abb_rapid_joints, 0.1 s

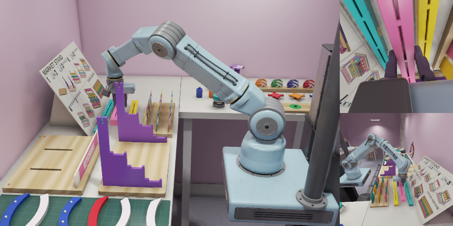R joints 9 51 -32 76 8 72 23, 613 -271 890, 0 0 -100, -100 -4 0, 30. Torso joints 466. Base. Camera 308 1057 1498, 6 -90 -44, -100 -6 0
MoveAbsJ [8.9,50.7,-31.9,76.0,7.7,71.8,23.3], vmax, fine, tool0;
g_MoveTo 29.6;
Set_torso [465.9];
Set_base [0.0,0.0,0.0];

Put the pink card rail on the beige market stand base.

MoveAbsJ [8.9,49.2,-32.4,74.6,5.5,75.2,22.9], vmax, fine, tool0;
g_MoveTo 0.0;
Set_base [0.0,0.1,0.0];
